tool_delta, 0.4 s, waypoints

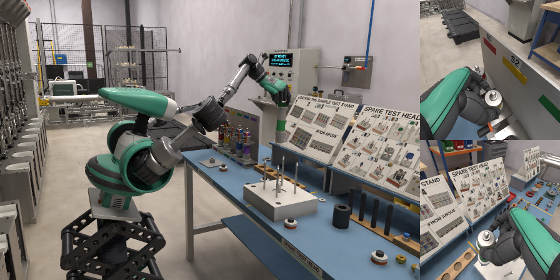R 305 185 1366, 34 86 38, 75 0 -66, 20, tips 15 22 124, 15 69 125, 7 45 63, -10 43 56, -22 42 50. L 106 412 2018, 54 84 12, 23 -1 -97, 20, tips 15 -22 124, 14 -69 125, 7 -45 63, -10 -43 56, -22 -42 51. Base. Camera 1407, 0 25 97, 100 0 0

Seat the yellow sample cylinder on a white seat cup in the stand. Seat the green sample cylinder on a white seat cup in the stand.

R500500498500500500485t502518496i503481495m500500500r500500500l500500500 L497501502500500500485t503482496i503518495m500500500r500500500l500500500 B500500500
